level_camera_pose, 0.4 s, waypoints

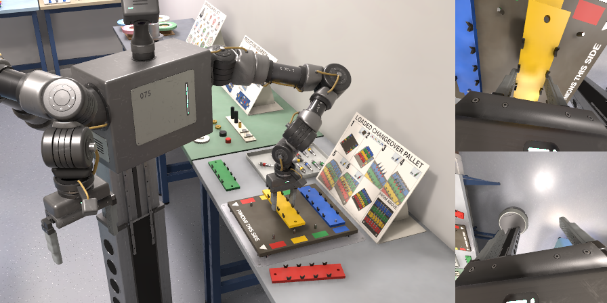R -280 645 801, 0 100 0, -72 0 -69, 110. L 173 1028 1462, 0 100 0, -94 0 -34, 55. Base. Camera 1107, -1 49 87, 100 1 0
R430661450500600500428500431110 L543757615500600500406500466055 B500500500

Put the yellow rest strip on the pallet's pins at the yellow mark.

L543764616500600500406500466045
